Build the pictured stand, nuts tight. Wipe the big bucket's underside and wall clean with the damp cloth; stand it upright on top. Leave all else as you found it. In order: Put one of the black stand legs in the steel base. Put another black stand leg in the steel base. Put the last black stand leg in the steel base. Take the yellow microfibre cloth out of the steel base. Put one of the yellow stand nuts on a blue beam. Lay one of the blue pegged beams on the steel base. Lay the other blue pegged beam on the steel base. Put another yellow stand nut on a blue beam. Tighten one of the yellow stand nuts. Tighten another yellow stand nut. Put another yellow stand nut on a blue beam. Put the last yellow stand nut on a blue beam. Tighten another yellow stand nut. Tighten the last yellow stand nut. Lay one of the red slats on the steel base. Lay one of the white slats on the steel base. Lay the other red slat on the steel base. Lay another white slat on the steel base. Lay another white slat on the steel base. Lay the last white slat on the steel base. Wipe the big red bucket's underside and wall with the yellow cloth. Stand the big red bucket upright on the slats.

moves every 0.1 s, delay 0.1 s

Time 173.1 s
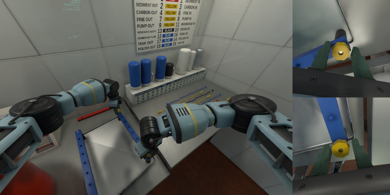C540 R501635297499600501582500557040e576562299 L447636366500600499501501600040e416563298 E500540

R500501500500447500500 L500500500500447500500e501498501
R500500500500447500500 L501500500500447500500
R500499500500447500500e497490502 L500499500500447500500
R500500500500447500500 L500501499499447500500
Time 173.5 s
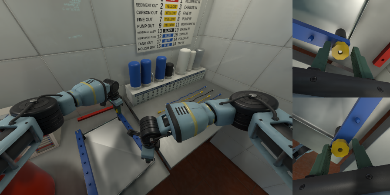C540 R501635298499600501515499599040e575559299 L447636366500600499428500570040e417563298 E500540

R500500500501447500500 L499500500500447500500e499498500
R500500500500447500500 L500499501500447500500
R500500500500447499500 L500499500500446500500
R500500500500447499500 L500501499499447500500
